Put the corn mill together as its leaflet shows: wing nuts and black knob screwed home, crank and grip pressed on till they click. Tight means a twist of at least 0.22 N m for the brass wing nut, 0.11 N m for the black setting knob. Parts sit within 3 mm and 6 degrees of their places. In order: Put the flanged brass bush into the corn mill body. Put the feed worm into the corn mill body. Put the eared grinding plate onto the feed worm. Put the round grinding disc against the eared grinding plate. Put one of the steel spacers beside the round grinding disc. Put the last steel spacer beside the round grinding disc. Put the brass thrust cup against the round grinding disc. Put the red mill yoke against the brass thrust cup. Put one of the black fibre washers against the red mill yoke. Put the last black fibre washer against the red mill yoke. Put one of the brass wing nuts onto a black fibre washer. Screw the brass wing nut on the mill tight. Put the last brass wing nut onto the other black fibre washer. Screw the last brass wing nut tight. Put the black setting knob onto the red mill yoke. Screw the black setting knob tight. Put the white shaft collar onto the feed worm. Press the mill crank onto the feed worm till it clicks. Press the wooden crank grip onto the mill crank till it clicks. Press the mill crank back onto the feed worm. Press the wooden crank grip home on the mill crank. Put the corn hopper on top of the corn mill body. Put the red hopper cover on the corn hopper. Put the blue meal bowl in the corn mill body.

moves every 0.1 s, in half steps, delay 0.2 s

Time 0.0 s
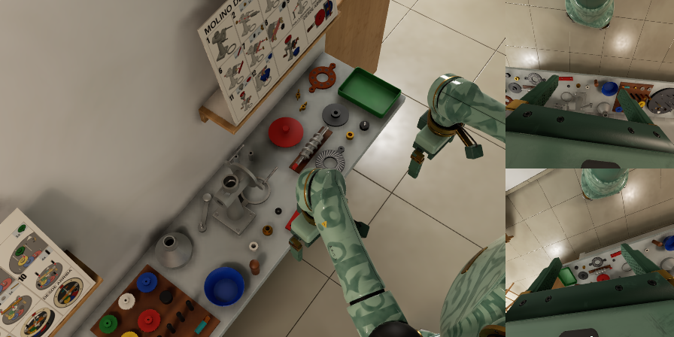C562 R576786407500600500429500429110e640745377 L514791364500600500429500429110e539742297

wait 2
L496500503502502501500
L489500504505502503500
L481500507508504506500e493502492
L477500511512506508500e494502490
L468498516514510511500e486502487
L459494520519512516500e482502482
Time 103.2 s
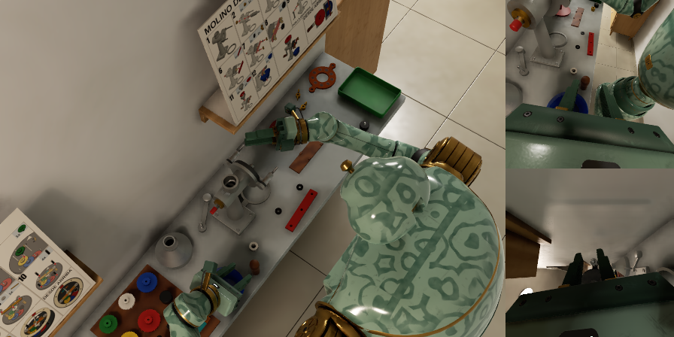C562 R471841454403489479487599510026e592861442 L469848366549562562579499439039e456810261

hold
hold
hold
hold
hold
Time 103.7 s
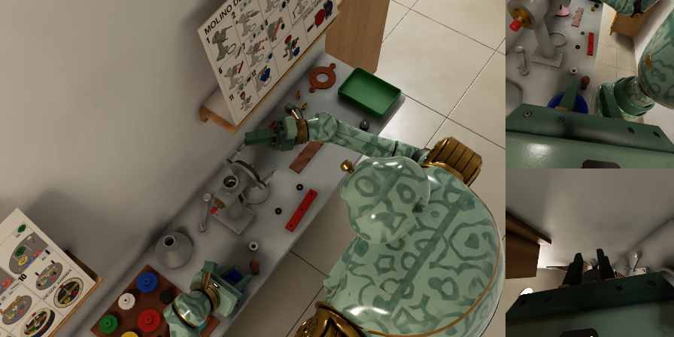C562 R471841454403489480487599510026e592861442 L469848366549562562579499439039e456810261

hold
hold
hold
hold
hold
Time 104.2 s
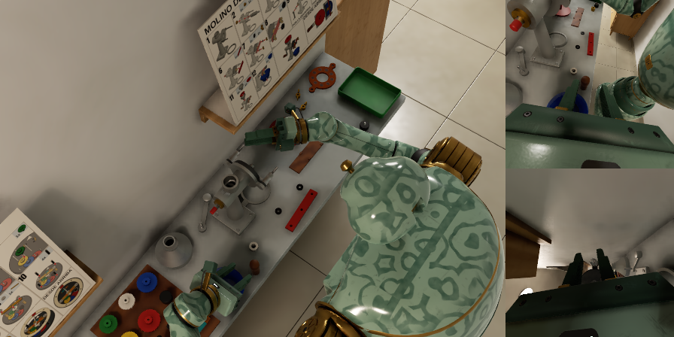C562 R471841454403489480487599510026e592861442 L469848366549562562579499439039e456810261

hold
hold
hold
hold
hold
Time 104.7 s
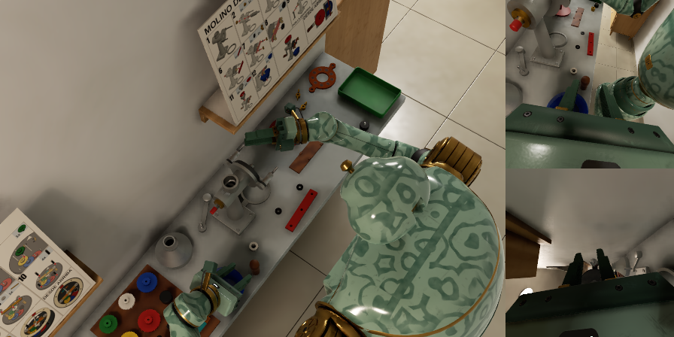C562 R471841454403489480487599510026e592861442 L469848366549562562579499439039e456810261

hold
hold
hold
hold
hold
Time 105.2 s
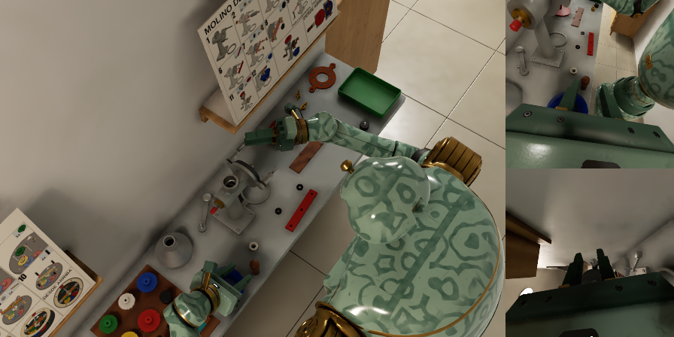C562 R471841454403489480487599510026e592861442 L469848366549562562579499439039e456810261

R512500494510496498500
R522502491521492497500
R528502487529490496500
R532502484533488496500
R535504483536486495500
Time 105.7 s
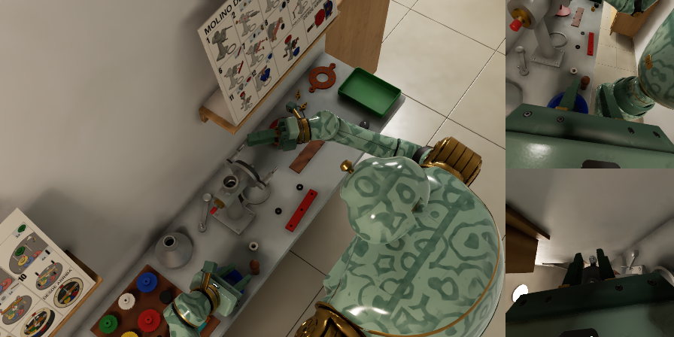C562 R474842453403492476487598517026e595860444 L469848366549562562579499439039e456810261

R535504483536486495500
R535504483536486495500
R536504484536486495500
R536504486536484495500
R534504485533482496500
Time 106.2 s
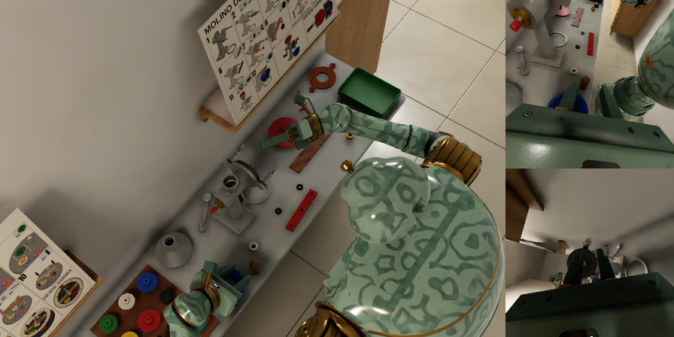C562 R484843449407507464487586549026e605852453 L469848366549562562579499439039e456810261

R534504485532482498500
R536504484534482499500
R536502484533480500500
R536502484531480500500
R536502486531478500500
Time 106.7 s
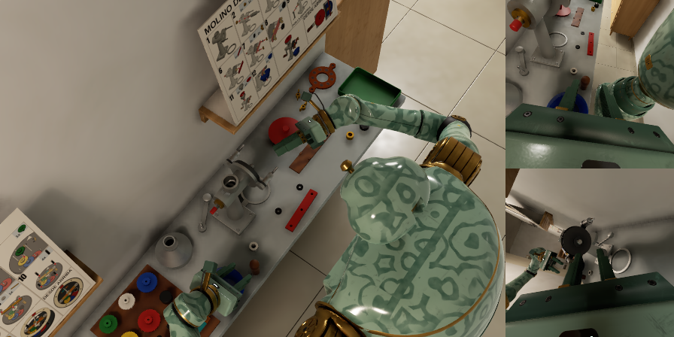C562 R492844446413521455480569570026e611845459 L469848366549562562579499439039e456810261

R536504484531478500500
R536504484530476501500
R536504484530476503500
R536502486528474502500
R537504487528474502500
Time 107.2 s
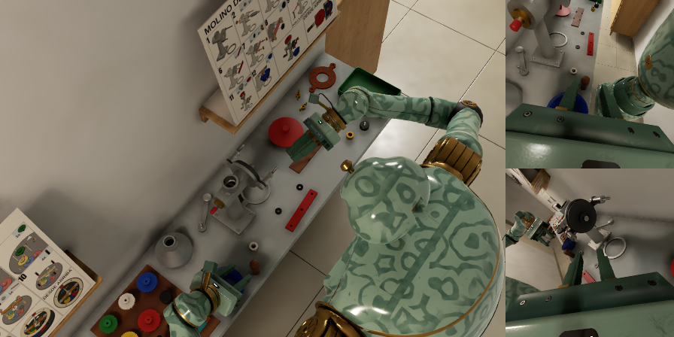C562 R503846441424536446462544582026e617835464 L469848366549562562579499439039e456810261

R538504485528472502500
R538504485525472503500
R538502485525472503500
R538502485525472503500
R537502487525470503500
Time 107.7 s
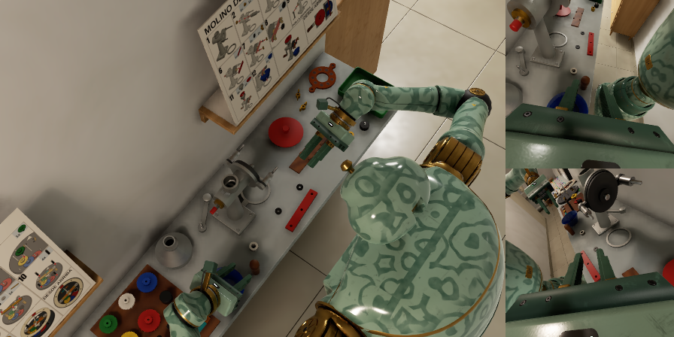C562 R513847438437548439441521578026e621827468 L469848366549562562579499439039e456810261

R537504489525470503500
R531504491521476503500
R524502492514482502500
R514500494508490502500
hold
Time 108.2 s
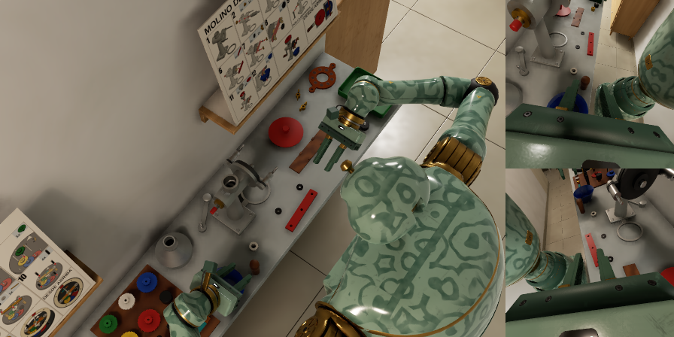C562 R522848435449559437424504565026e623821470 L469848366549562562579499439039e456810261

hold
hold
hold
B500499500
B500493500
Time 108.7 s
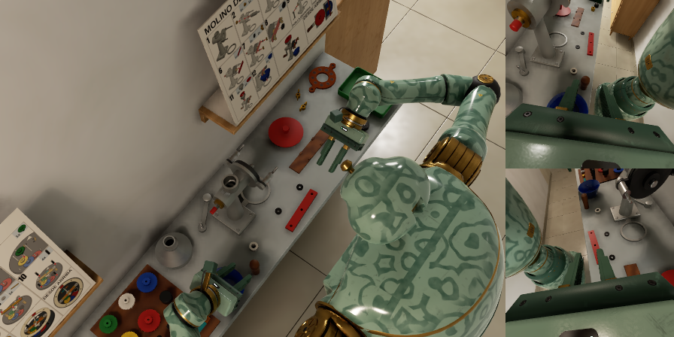C562 R524848435451560437421501562026e623819470 L469848366549562562579499439039e456810261

B500483500
B500474500
B500465501
B499457501
B499451501
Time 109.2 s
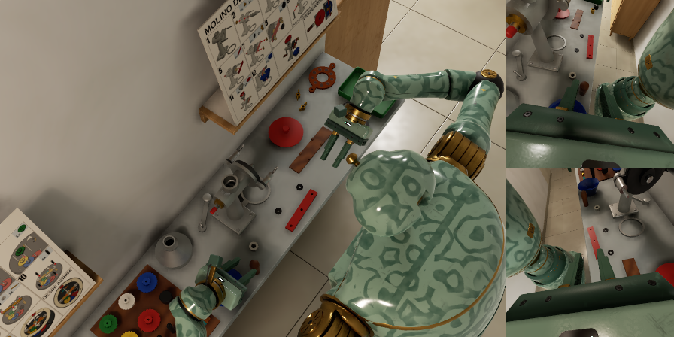C562 R528848440451561437421501562026e627819476 L473848371549562562579499439039e460810266

B499447500
B499443500
B499442501
B500443501
B500446500
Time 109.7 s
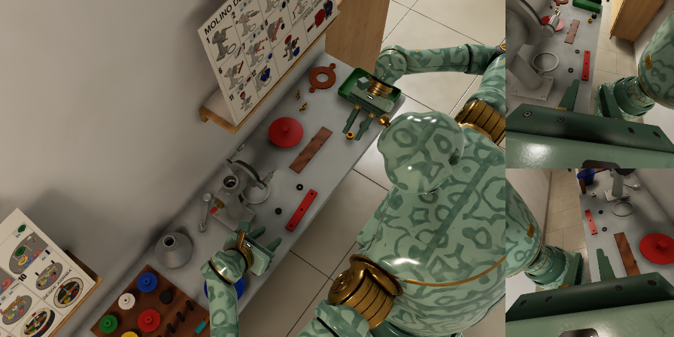C562 R546848463452561437421501562026e647819502 L492848394549562562579499439039e481810292

B499450500
B499455501
B499462501
B500472500
B500481500
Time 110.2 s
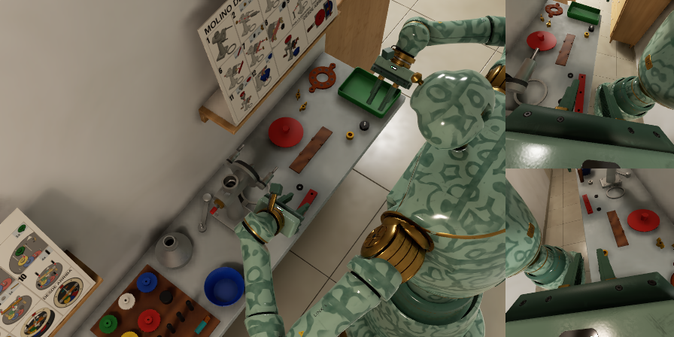C562 R562848483452560437421501561026e660819519 L507848413548562562579499439039e494810308

hold
hold
hold
hold
hold
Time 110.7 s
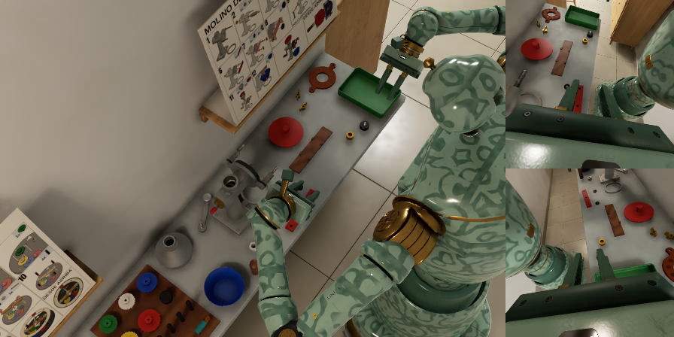C562 R567848489452560437421501561026e666819526 L513848420548562562579499439039e500810315

hold
hold
hold
L505502507497500501500
L513506519492498503500
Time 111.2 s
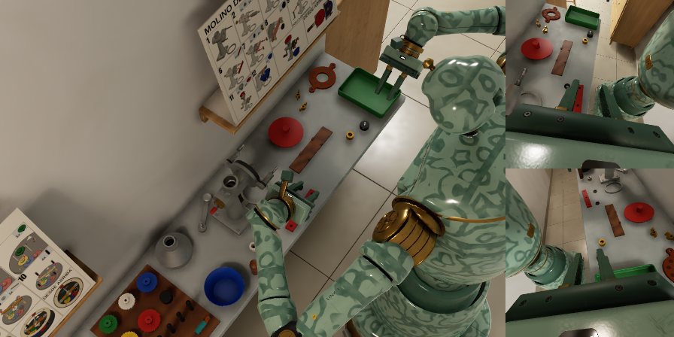C562 R567848489452560437421501561026e666819525 L513848420548562562579499439039e500810315

L522514537485498508500
L530518552479496512500
L539522567473494514500
L543524576470494517497
L544526579469492518500
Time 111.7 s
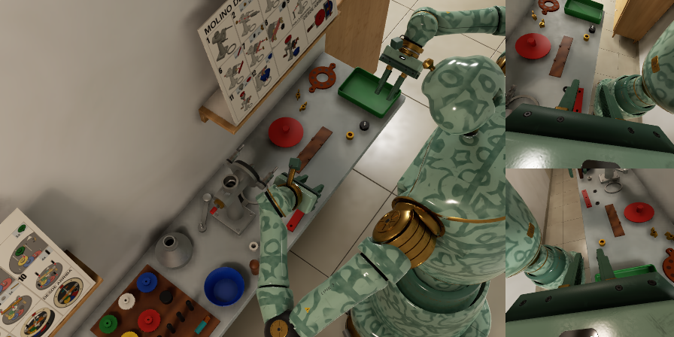C562 R567848489452561437421501561026e666819525 L518852429543572554581496441039e493821331

L543526576469492518500
L545524573471492519500
L545524573470490521500
L545524573470490521500
L545522573472490522497
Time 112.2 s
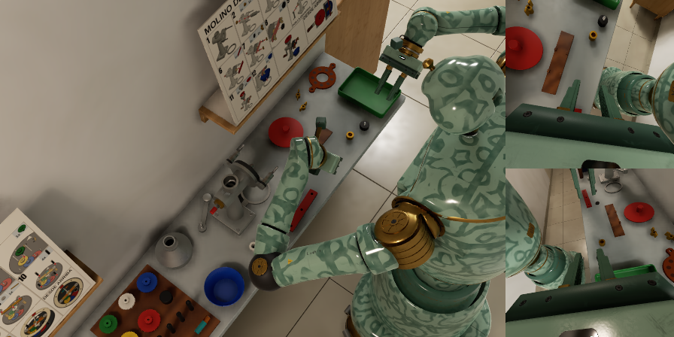C562 R567848489452561437421501561026e666819525 L529859450527590533586493449036e487824372

L544522570473492520497
L544522570473492520500
L543524567473490520500
L538524560478492518500
L524528538489496510500
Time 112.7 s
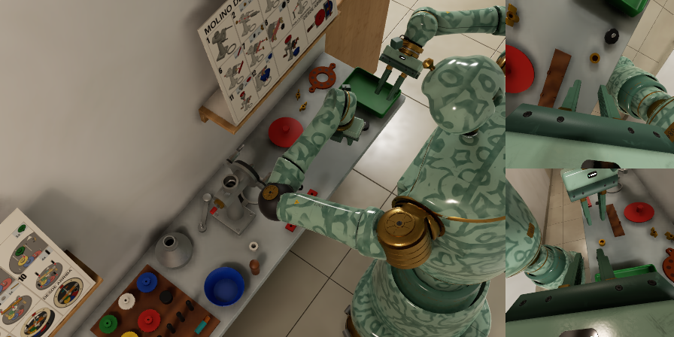C562 R567848489452561437421501561026e666819525 L540865468509599510590496457033e495818403

L511530514496498503500e521500521
L502520501
L500508500
L500504500500500500500
hold
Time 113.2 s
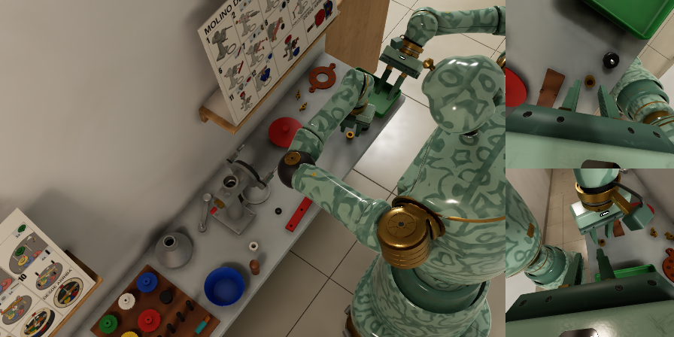C562 R567848489452561437421501561026e666819525 L545872477500600499592499462033e505815417

hold
hold
hold
hold
hold
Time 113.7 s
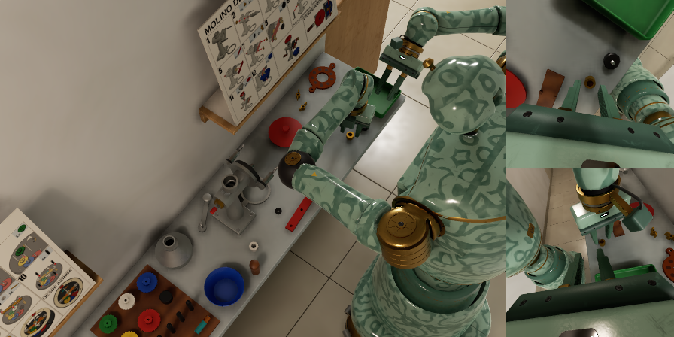C562 R567848489452560437421501561026e666819525 L545872477500600499592499462033e505815417

hold
L501514498
L501526498
L502524501
L502514501
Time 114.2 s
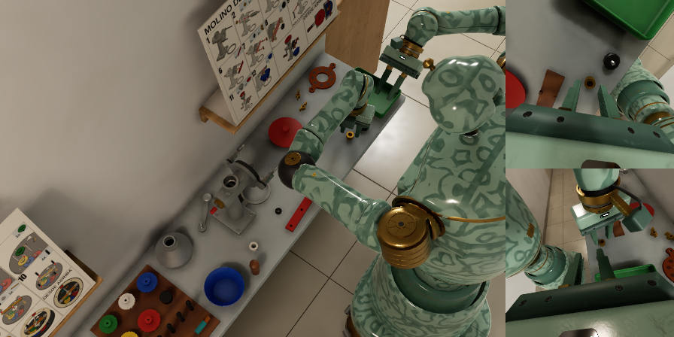C562 R567848489452560437421501561026e666819525 L545874477500600499592499462033e505816417

L501506498
hold
hold
L500498500500500500467
hold
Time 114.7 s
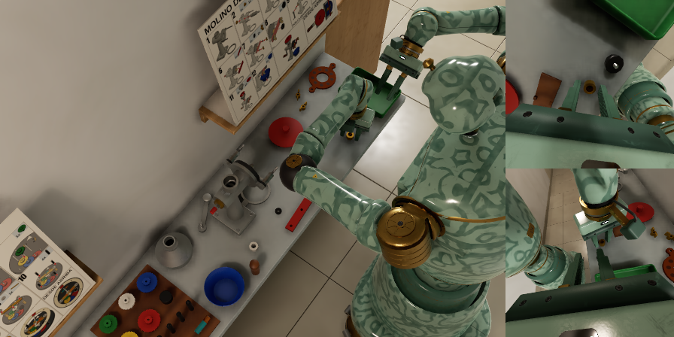C562 R567848489452560437421501561026e666819525 L545877477500600499592499462033e506818417

hold
hold
hold
hold
hold
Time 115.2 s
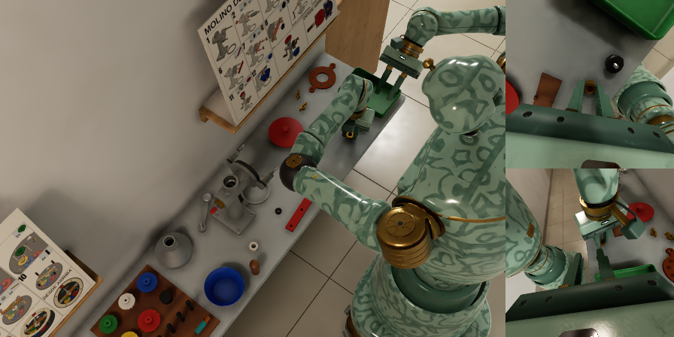C562 R567848489452560437421501561026e666819525 L545877477500600499592499462020e506818417

hold
R495498493490506497500 L501488498
R489498486480512495500 L501474498
R486498482475516492500 L499458497502502496500
R485498481471518491500 L499448497505504494500
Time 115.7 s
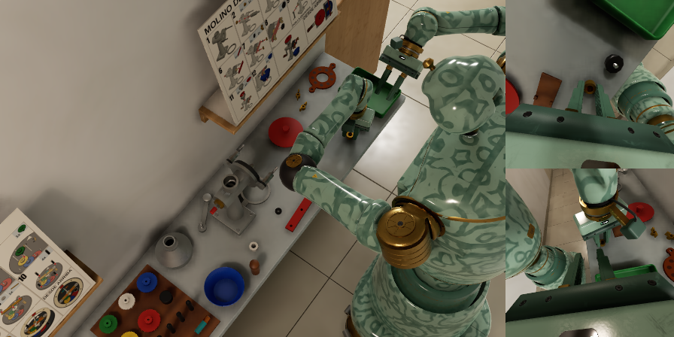C562 R566848488451558435423505564026e665821525 L545876477500600499592499461020e506816417

R485498481470518492500 L497454492511506490500
R485498481470518492500 L496468489517508484500
R483498481470518492500 L495478487522512477500
R483498481469518492500 L494480486525512476500
R484496483469516490500 L494482484525512476500
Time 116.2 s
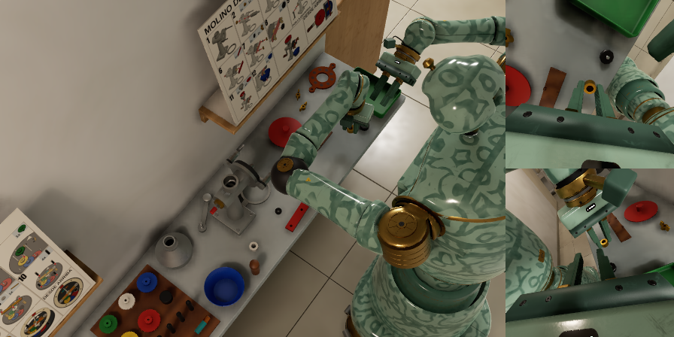C562 R562847483444544430436530570026e665828521 L544865475510599509590495456020e498816408

R484496483469516490503 L496480485525512476500e478542434
R484498483469514492500 L496480485525512476500e485542435
R485498481469514492503 L494480486525512476500e489540435
R486496482469512492500 L494480486524510478500
R486496482467510491500 L494480484526510479500
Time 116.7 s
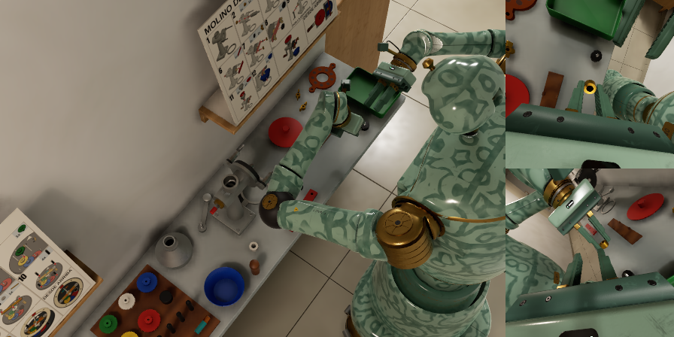C562 R557847479437529428450556566031e664836517 L543860471533590529582488444020e493826391

R485498484467510491500 L494478484529510481500
R485496481467510491503 L494478486529508481500
R486496482467508491500 L494478486529508481500
R486498482467506491500 L494478486529508481500
R485498484467506491500 L493476483529506481500
